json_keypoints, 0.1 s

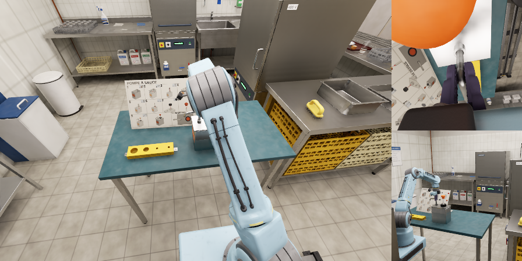R 650 72 1086, 1 0 -100, -100 0 -1, 11. Base. Camera 22 173 1578, 71 -9 -70, -13 -99 0
{"arm": {"points": [649.6, 71.6, 1206.0, 665.7, 71.8, 1086.1, 635.0, 71.6, 1085.9]}, "base": [0.0, 0.0, 0.000]}

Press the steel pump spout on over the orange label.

{"arm": {"points": [649.8, 72.6, 1206.0, 660.7, 72.7, 1086.1, 640.3, 72.7, 1085.9]}, "base": [0.0, 0.1, 0.000]}
